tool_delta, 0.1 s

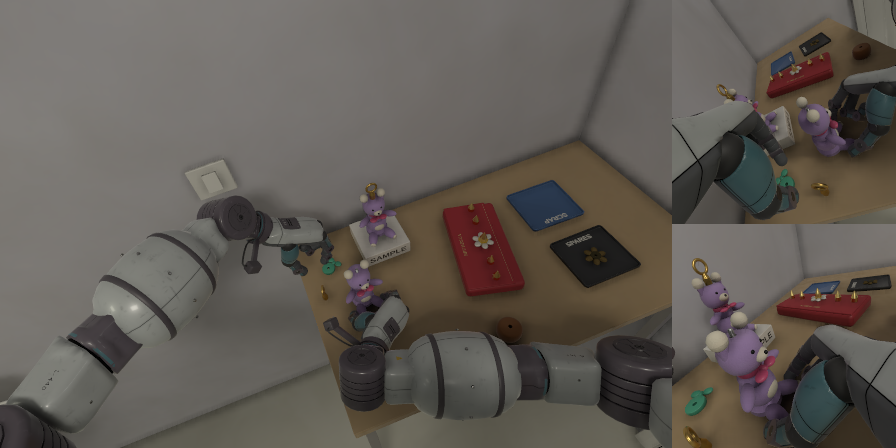R -60 854 452, -36 71 61, 86 -1 52, 39, tips 23 18 153, 22 99 154, 9 55 79. L -177 754 519, 1 100 0, -88 1 -48, 18, tips 21 -32 153, 23 -85 155, 9 -54 93. Base. Camera 872, -13 76 63, 99 16 0

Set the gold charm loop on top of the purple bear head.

R500500501500500500485t500522497i502478497m500500500 L500500523500500501499t500500500i500500500m500500499 B500500500
